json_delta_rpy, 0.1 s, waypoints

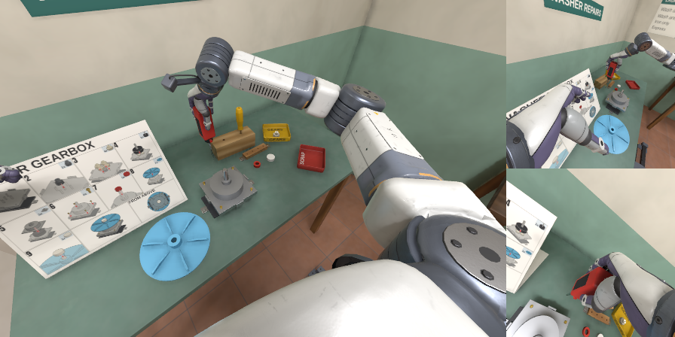R 643 -138 250, -2 3 -100, 99 14 -2, 36, tips 14 20 124, 21 71 126, 3 72 125, -12 70 121, -28 68 109. L 479 279 328, -32 -66 -68, -87 49 -7, 96, tips 15 12 123, 21 -106 124, 4 -106 125, -13 -107 122, -28 -104 102. Base. Head -28 48. Camera 120 -37 599, 59 -31 -74, -47 -88 0

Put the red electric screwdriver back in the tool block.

{"right": {"position": {"x": 98.5, "y": -81.5, "z": 1.8}, "rotation": {"roll": -0.4, "pitch": -0.6, "yaw": -3.2}, "grip": 0.23, "thumb": {"thumb_x": 3.0, "thumb_y": 29.0, "thumb_z": -8.0}, "index": {"index_x": -0.6, "index_y": -16.9, "index_z": -4.3}, "middle": {"middle_x": 0.2, "middle_y": -8.1, "middle_z": -2.3}, "ring": {"ring_x": 0.7, "ring_y": -3.4, "ring_z": -1.0}, "little": {"little_x": 0.1, "little_y": -0.1, "little_z": 0.0}}, "left": {"position": {"x": -0.4, "y": 0.8, "z": -0.3}, "rotation": {"roll": -0.3, "pitch": -0.2, "yaw": 0.0}, "thumb": {"thumb_x": 0.0, "thumb_y": 0.1, "thumb_z": 0.3}}, "base": {"forward": -0.1, "left": -0.1, "turn_left": 0.1}, "head": {"pan": 0.1, "tilt": 0.0}}
